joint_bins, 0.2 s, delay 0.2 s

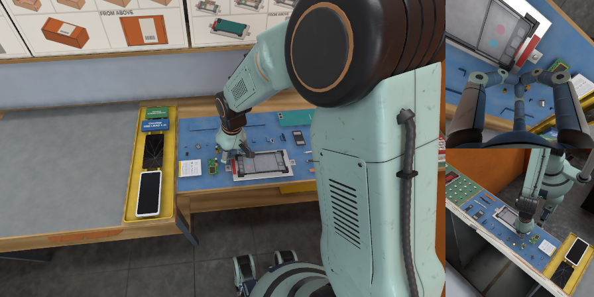R joints -18 27 113 -4 32 -70, 410 139 856, 0 1 -100, -2 100 1, 5, tips 0 -10 133, 10 5 133, -9 5 133. Torso joints 254. Base. Camera 42 203 1488, 53 -6 -85, -10 -99 0

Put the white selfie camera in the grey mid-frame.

130 124 140 127 119 127 0 128 128 128 128 128 128 128 128 128 128 128 128 128
